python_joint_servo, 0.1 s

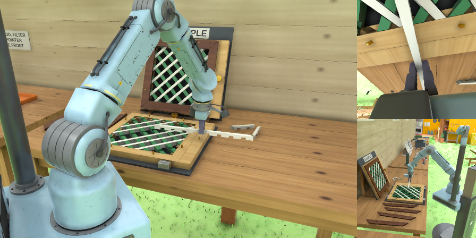R joints -31 43 -8 100 -2 43 -127, 544 225 75, 1 0 -100, 72 69 1, 11. Torso joints 517. Base. Camera -24 -606 524, 45 81 -37, 87 -49 0
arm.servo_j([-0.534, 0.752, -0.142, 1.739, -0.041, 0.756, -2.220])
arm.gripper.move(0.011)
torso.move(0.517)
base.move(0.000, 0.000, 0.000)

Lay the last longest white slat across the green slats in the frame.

arm.servo_j([-0.625, 0.733, -0.105, 1.773, -0.073, 0.732, -2.268])
arm.gripper.move(0.000)
torso.move(0.516)
